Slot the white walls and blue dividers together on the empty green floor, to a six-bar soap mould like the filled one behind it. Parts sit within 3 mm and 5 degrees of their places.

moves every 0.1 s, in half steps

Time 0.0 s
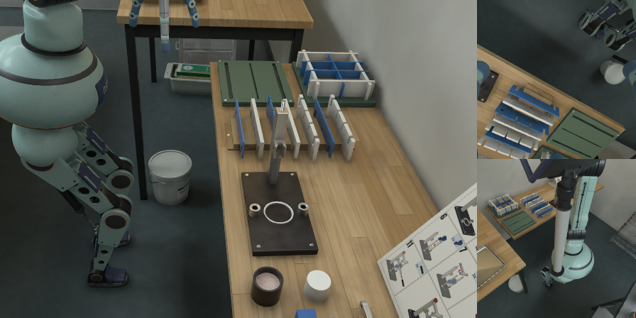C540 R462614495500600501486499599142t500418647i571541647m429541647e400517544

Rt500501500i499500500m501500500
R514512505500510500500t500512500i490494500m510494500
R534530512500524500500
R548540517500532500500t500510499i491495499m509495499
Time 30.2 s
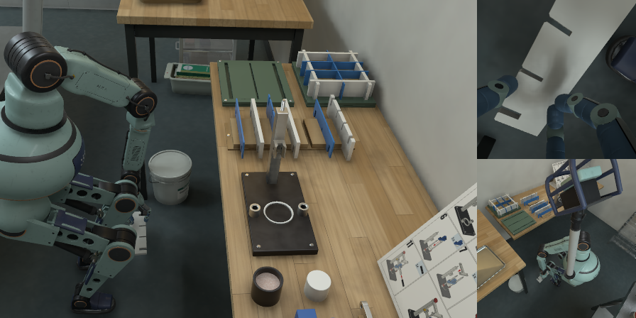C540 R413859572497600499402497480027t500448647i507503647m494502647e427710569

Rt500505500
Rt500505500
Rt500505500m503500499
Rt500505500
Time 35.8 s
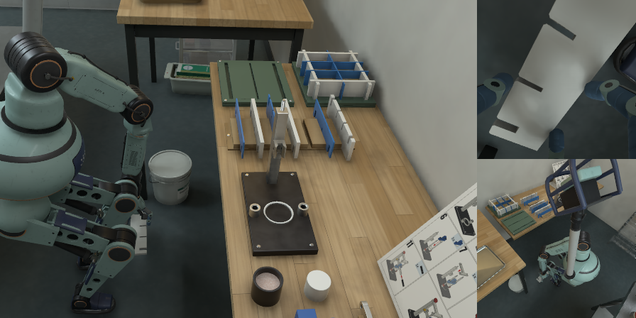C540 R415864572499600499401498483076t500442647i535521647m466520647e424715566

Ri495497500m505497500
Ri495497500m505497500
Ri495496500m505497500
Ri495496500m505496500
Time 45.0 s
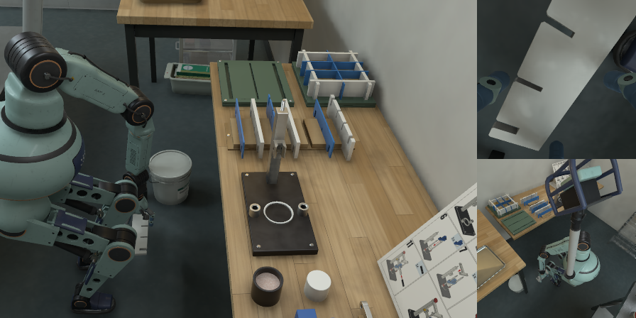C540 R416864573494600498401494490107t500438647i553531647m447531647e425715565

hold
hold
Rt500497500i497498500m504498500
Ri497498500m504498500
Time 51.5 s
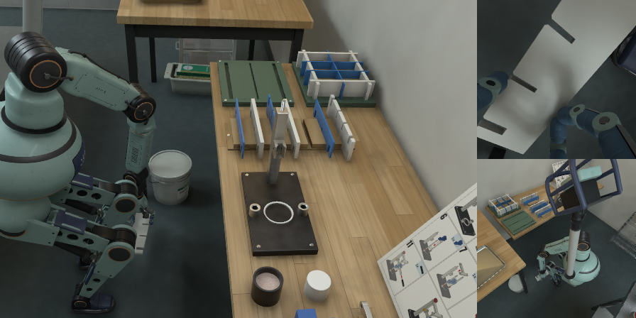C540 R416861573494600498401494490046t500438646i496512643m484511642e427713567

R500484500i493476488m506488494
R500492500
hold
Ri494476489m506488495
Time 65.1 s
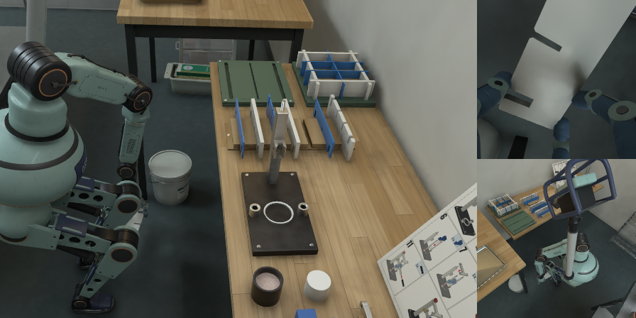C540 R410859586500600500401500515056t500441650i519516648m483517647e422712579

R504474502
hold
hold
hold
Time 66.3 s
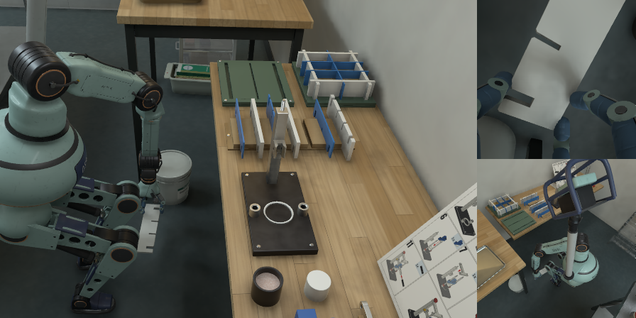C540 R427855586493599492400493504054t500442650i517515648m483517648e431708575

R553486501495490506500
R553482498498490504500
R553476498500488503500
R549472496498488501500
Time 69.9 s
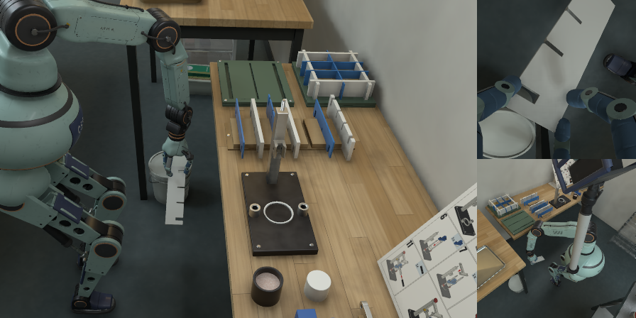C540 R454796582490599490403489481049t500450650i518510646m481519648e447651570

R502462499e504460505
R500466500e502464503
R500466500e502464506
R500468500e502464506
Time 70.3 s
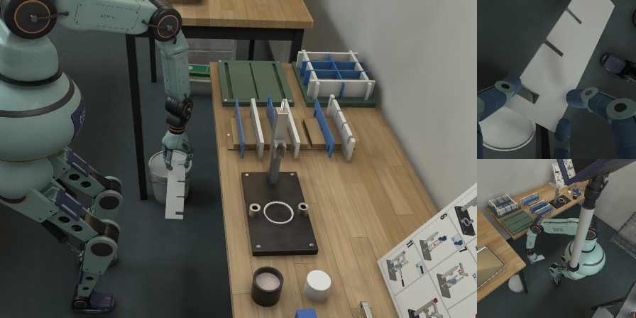C540 R454788582490599490403489480049t500450650i518510646m481519648e448643571

R497474500e499472506
R494486499e498484504
R496496501
hold
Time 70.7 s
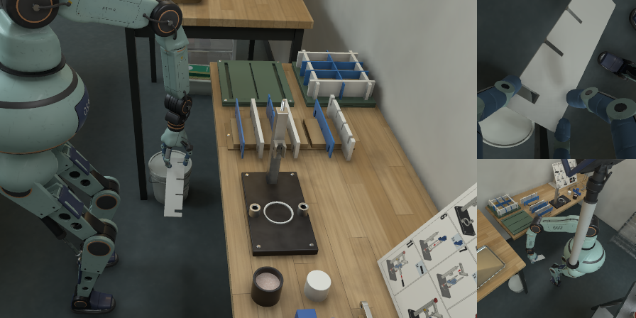C540 R453786582490599490403488480049t500450650i518510646m481519648e448639572

hold
hold
hold
R500464497498500501500
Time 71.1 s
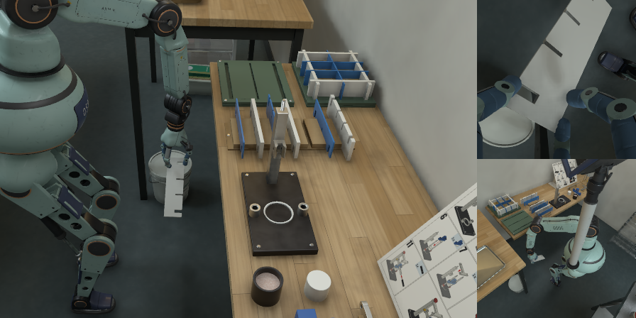C540 R452785582490599490403488481049t500450650i518510646m481519648e448639572

R501430494497500502500
R502410493497500502500
R501406492495502504500
R501404492
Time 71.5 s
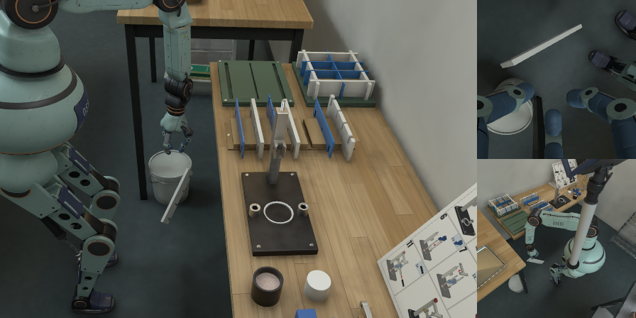C540 R453766580489599488403486482026t500466648i518510646m491500642e452622573

R500406493498500504500
R501422494
R500462497
hold
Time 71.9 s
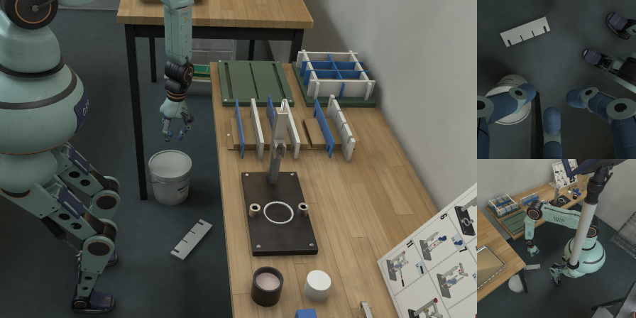C540 R452753579487598488403485481025t500467648i518510646m493499641e453607573

hold
hold
R500502497500506500500t500505499i503502500m497503501
R503512490498532497500t500497498i514508500m475520506
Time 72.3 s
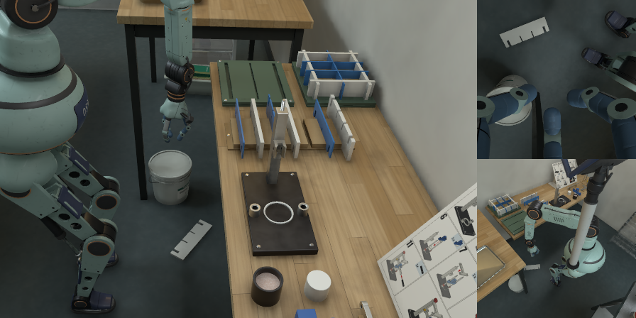C540 R452754579487598488402485486026t500469648i520511646m491500642e453607573

R506522481494560495500t500484498i523514500m466525505
R508530474491574494500t500471499i530518500m461526503
R509534468491576494500i523514500
R510536467492576493500t500487500m485509500
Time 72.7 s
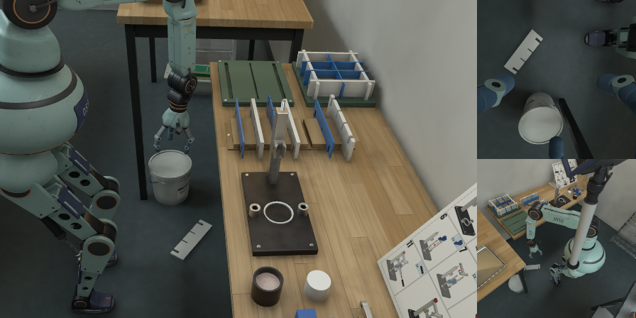C540 R454761573485598489409490539099t500442647i550529647m451528647e456613569

R510536467491576494500
R509536468491576494500
R509536468491576494500i501500500
R509536468492576496500
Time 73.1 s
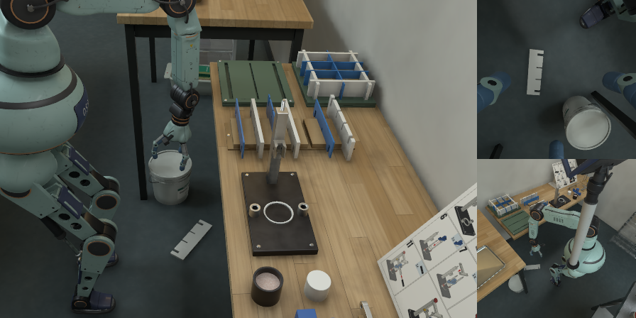C540 R456769566483598492445498584105t500440647i553531647m448530647e459620562

R512536469492576496500
R510536467489574496500
R509536466489574496500
R510536467489574496500
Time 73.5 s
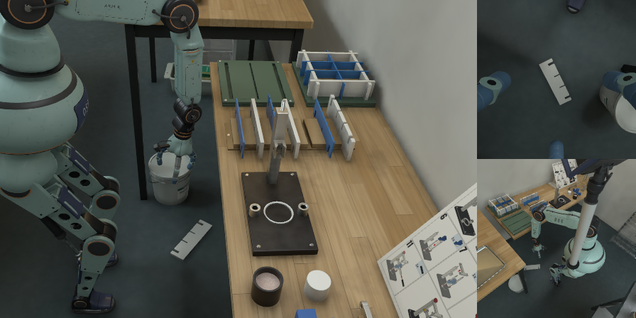C540 R458777559482598494499506600105t500440647i553530647m448530647e462628555

R509536468488576497500
R509536468488574497500
R510536467486576495500
R509536468486576495500
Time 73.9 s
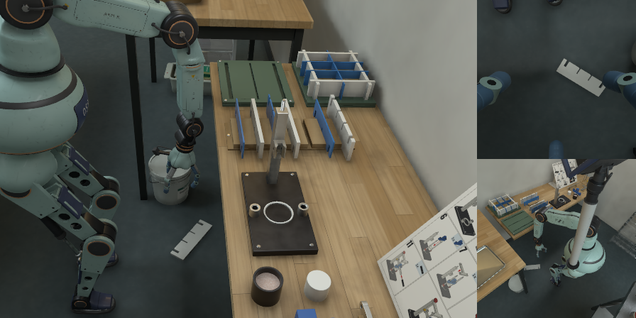C540 R460785552481598495553514583105t500440647i553530647m448530647e462636549

R509536468486576495500
R509536468486576495500
R509536468486576495500
R509536468486576495500
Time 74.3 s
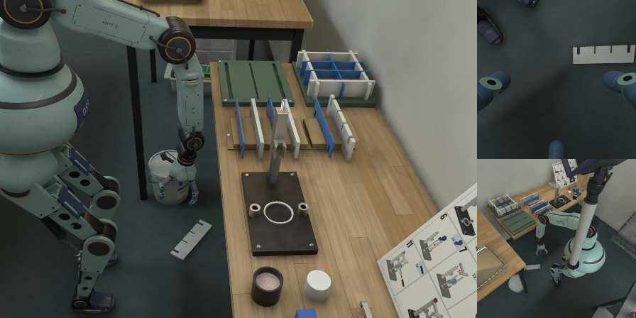C540 R462793545482598495590519539105t500440647i553530647m448530647e462645542

R509536468488574494500
R509536468487576492500
R509536468487576492500
R510536467490576493500
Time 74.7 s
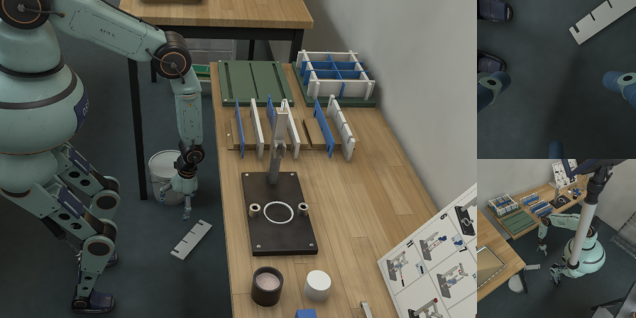C540 R465801538484599496597515482105t500439647i553530647m448530647e460653536

R509536468490576493500
R509536468490576493500
R509536468492576493500
R507534470492576493500
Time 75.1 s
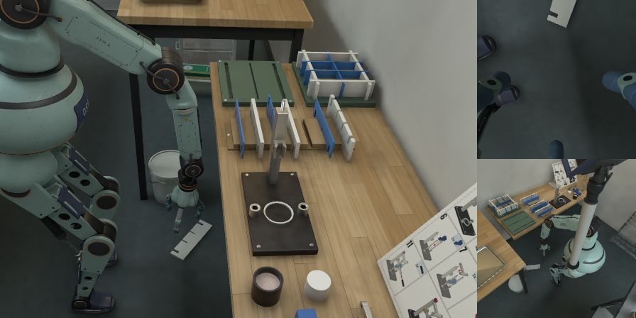C540 R467809531486599498572508431105t500439647i553530647m448530647e456661529

R507532472492576493500
R506528475492576493500
R506522481492570493500
R504512489495544496500
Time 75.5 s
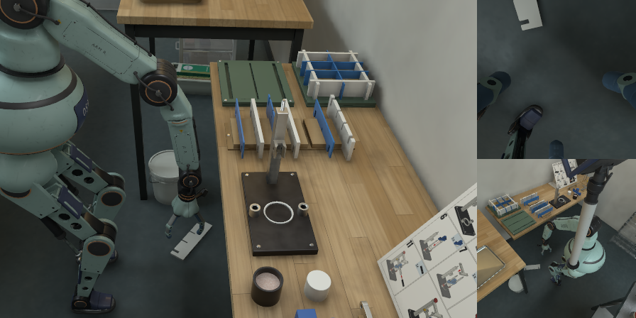C540 R468814526489599498527501404105t500439647i553530647m448530647e453668524

R500504497499516498500
hold
hold
hold
B501498506
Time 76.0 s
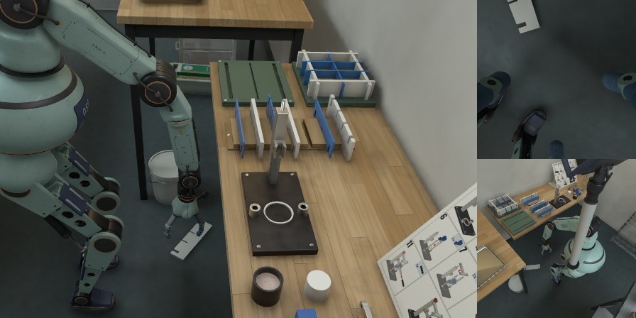C540 R468814526490599499525501403105t500439647i553530647m448530647e452668524

B503495516
B505492528
B507489539
B509486548
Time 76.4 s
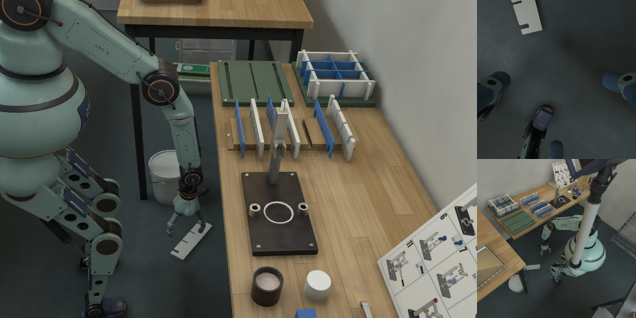C540 R469814530490599498532501405105t500439647i553530647m448530647e454668526

B511483557
B512481565
B513480571
B514479574
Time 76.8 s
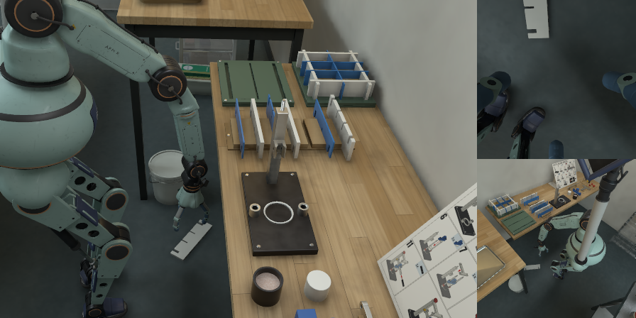C540 R471814539491599496550501413105t500439647i553530647m448530647e457668532

B515478577
B515477578
B515478577
B515479574
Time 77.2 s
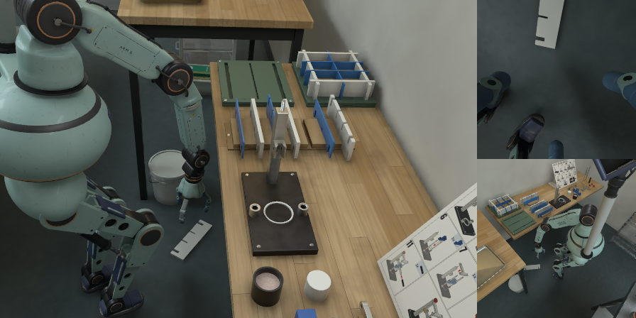C540 R472814550492599494569501427105t500439647i553530647m448530647e459668540

B514480570
B512482563
B510484555
B508487547
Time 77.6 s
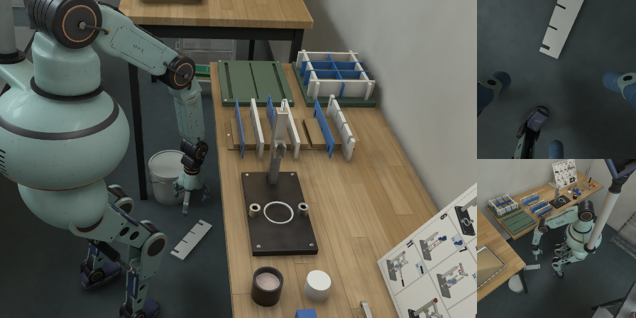C540 R470814559493599492581501442105t500439647i553530647m448530647e460668547

B506490536
B505492526
B503495514
hold
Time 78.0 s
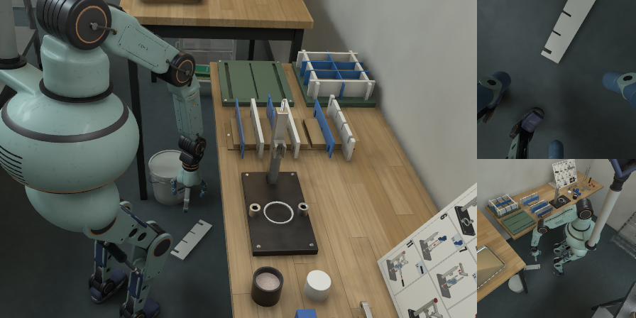C540 R469814563494599492586501449105t500439647i553530647m448530647e459668550

R500500500
hold
hold
hold
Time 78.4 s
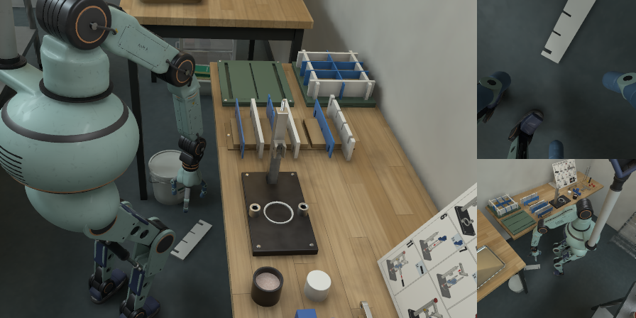C540 R469814563494599492586501449105t500439647i553530647m448530647e459668550

R499502498
R498510497e499510498
R498520497e496520495
R496528495e496528495
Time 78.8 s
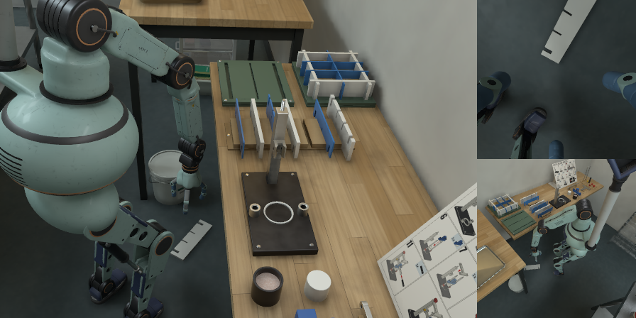C540 R468817562494599492586501449105t500439647i553530647m448530647e459671549

R500532500500500500500e496534495
R500542500e494544492
R501548502e492552489
R501548502e492552489
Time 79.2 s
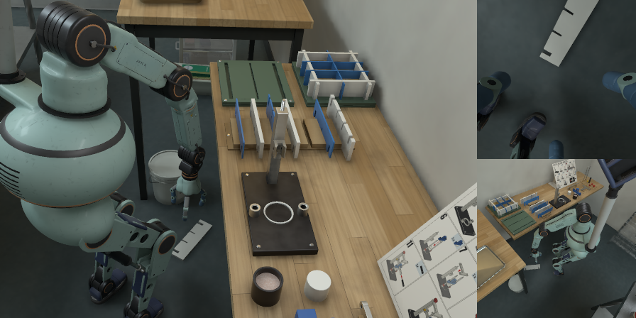C540 R468826562493599492586501449105t500439647i553530647m448530647e457680547

R501546502e493550490
R501540502e495544494
R501538502e498540497
R501538502e499540498
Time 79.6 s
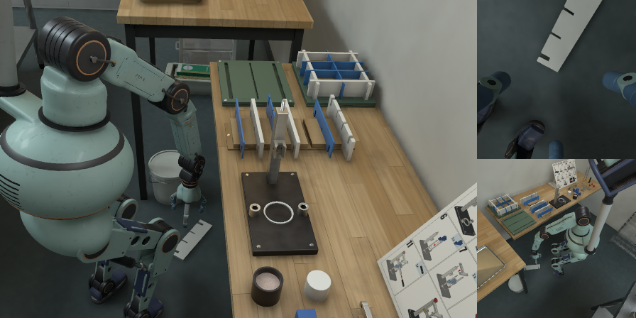C540 R468835562493599492586501449105t500439647i553530647m448530647e456691545

R500542500e498544497
R500542500e496544495
R500542500e498542497
R501540502e501540502
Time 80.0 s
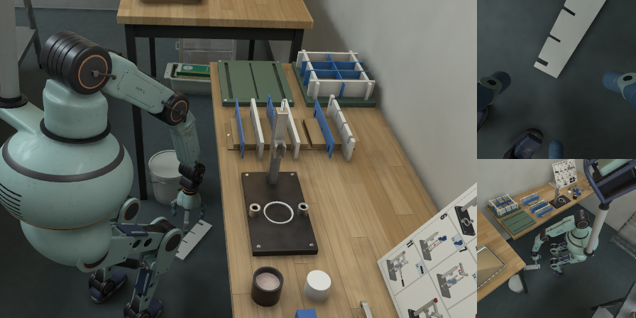C540 R468844562493599492586501449105t500439647i553530647m448530647e455700545

R501542502e501540502
R500544500e501544502
R500542500e504540505
R501542502e505540506
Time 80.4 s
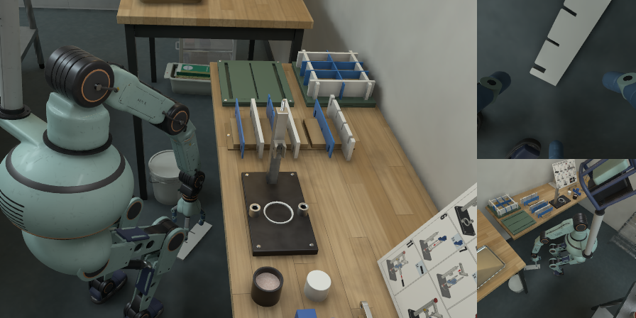C540 R469854562493599492586501449105t500439647i553530647m448530647e456709545

R501542502e506540508
R501542502e507538510
R501540502e510536513
R500538500e511534514
